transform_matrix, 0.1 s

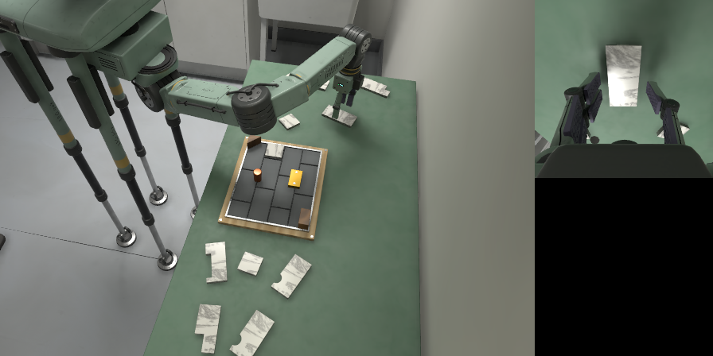R 700 274 46, 0 0 -100, -11 -99 0, 64. Base. Camera 901 -680 942, -26 54 -80, 90 44 0
matrix: 0.993 -0.114 -0.002 0.700 -0.114 -0.993 -0.002 0.274 -0.002 0.002 -1.000 0.046; gripper: 0.064
base: 0.000 0.000 0.000

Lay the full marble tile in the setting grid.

matrix: 0.994 -0.114 -0.001 0.701 -0.114 -0.994 -0.001 0.275 -0.001 0.001 -1.000 0.029
